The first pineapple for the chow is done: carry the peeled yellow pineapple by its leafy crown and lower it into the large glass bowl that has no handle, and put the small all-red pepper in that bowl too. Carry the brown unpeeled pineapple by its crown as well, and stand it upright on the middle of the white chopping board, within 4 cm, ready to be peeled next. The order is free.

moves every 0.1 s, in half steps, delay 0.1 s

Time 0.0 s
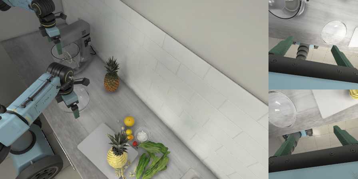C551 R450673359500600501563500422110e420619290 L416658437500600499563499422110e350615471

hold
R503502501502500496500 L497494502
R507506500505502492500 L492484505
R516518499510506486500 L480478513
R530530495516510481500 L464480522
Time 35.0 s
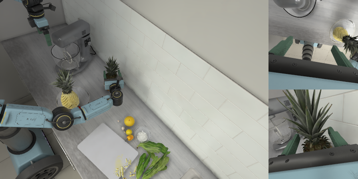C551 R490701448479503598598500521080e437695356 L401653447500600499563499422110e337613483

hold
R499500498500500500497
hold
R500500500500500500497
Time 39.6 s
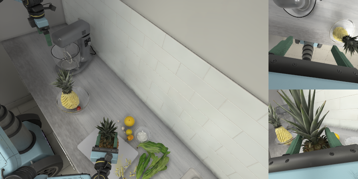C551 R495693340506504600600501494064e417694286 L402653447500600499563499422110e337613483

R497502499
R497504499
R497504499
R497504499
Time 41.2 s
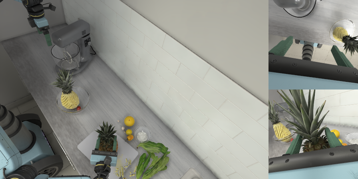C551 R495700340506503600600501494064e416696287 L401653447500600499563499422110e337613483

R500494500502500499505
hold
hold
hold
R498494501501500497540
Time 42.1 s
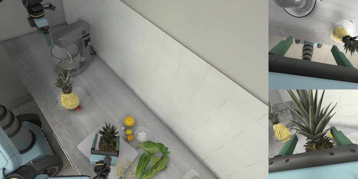C551 R495700340506504600600501494101e416696287 L401653447500600499563499422110e337613483

hold
hold
R499502491
R498500478
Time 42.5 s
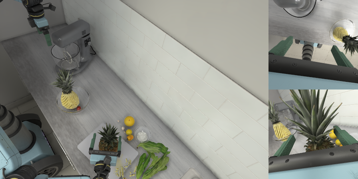C551 R494700340506504600600500494110e416696287 L401653447500600499563499422110e337613483

R498500459
R497500443
R497498434
R496498432
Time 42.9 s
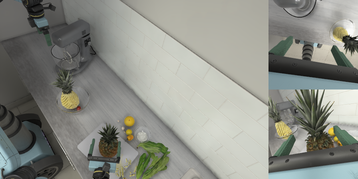C551 R494700331506504600600500494110e416694286 L401653447500600499563499422110e337613483

R496500444
R496500460
R500500477501500502500
hold
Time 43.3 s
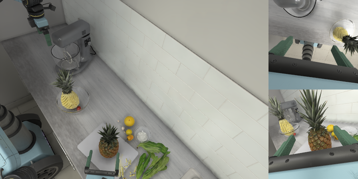C551 R493700319506503600600500494110e418690285 L401653447500600499563499422110e337613483

R500500500
hold
hold
R500500500
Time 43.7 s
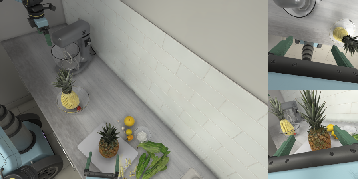C551 R493700318506503600600501494110e419689285 L401653447500600499563499422110e337613483

hold
hold
hold
hold
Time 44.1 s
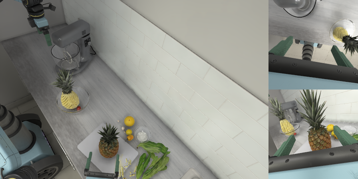C551 R493700318506503600600501494110e419689285 L401653447500600499563499422110e337613483

hold
hold
hold
hold
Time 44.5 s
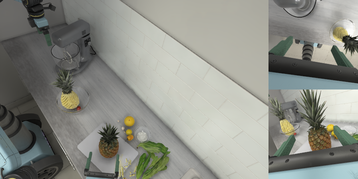C551 R493700318506503600600501494110e419689285 L401653447500600499563499422110e337613483

done
